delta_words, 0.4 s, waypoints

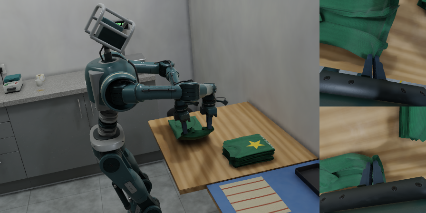R 167 867 1691, -5 100 -2, 21 0 -98, 5. L 37 866 1662, 5 100 2, 22 1 -98, 5. Base. Camera 970, -4 39 92, 99 11 0

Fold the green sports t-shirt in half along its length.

R left 5 up 24 away 23 tipaway 0 open 2 L left 5 up 24 away 22 tipaway 0 close 5 B500500500
